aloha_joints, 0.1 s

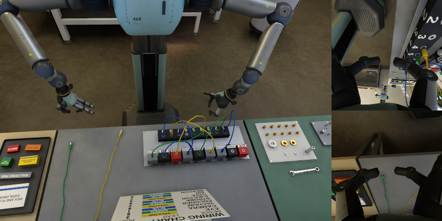R joints 70 87 -110 120 -49 -22 24, 327 -433 114, 10 1 -99, -2 100 0, 28, tips 0 -24 129, 23 100 131, 0 22 131, -23 102 129. L joints 82 75 -125 107 -39 13 -66, 351 314 112, -7 -47 -88, 100 -8 -3, 24, tips 0 22 129, 23 -103 129, 0 -20 130, -23 -102 129. Torso joints 847. Base. Camera 975 -41 1049, -56 10 -83, 9 99 5
[1.424, 1.303, -2.183, 1.874, -0.676, 0.227, -1.149, 0.19, 0.000, 0.022, 0.129, 0.023, -0.103, 0.129, 0.000, -0.020, 0.130, -0.023, -0.102, 0.129, 1.229, 1.511, -1.920, 2.087, -0.857, -0.382, 0.418, 0.22, 0.000, -0.024, 0.129, 0.023, 0.100, 0.131, 0.000, 0.022, 0.131, -0.023, 0.102, 0.129, 0.847, 0.000, 0.000, 0.000]

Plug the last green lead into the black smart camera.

[1.421, 1.305, -2.185, 1.863, -0.673, 0.238, -1.160, 0.19, 0.000, 0.022, 0.129, 0.023, -0.102, 0.130, 0.000, -0.020, 0.130, -0.023, -0.102, 0.129, 1.232, 1.506, -1.918, 2.097, -0.869, -0.392, 0.433, 0.22, 0.000, -0.024, 0.129, 0.023, 0.104, 0.128, 0.000, 0.022, 0.131, -0.023, 0.102, 0.129, 0.847, 0.000, -0.026, 0.000]
